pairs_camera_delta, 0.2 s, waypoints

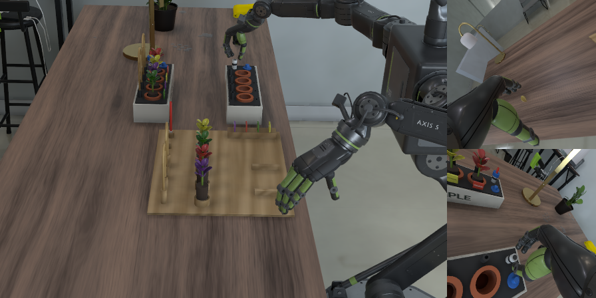R 42 -335 2422, -3 88 48, -78 -32 54, 26, tips 15 26 125, 24 67 125, 7 67 125, -10 40 66, -21 39 60. L 170 100 1367, -3 87 49, 96 -11 26, 96, tips 15 12 123, 21 -106 124, 4 -106 125, -13 -107 122, -28 -104 102. Base. Camera 1008, 3 -87 -49

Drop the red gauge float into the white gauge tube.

R: position x=+0 y=-8 z=-6 rotation rx=+0.2 ry=-0.4 rz=+0.7 grip=-7 thumb thumb_x=+1 thumb_y=+5 thumb_z=-1 index index_x=-1 index_y=-2 index_z=+0 middle middle_x=+0 middle_y=-2 middle_z=+0 ring ring_x=+0 ring_y=+0 ring_z=+0 little little_x=+1 little_y=+0 little_z=+0 | L: position x=+1 y=+0 z=+0 rotation rx=+0.1 ry=+0.4 rz=+0.3 | base forward=+0 left=+0 turn_left=+0.0
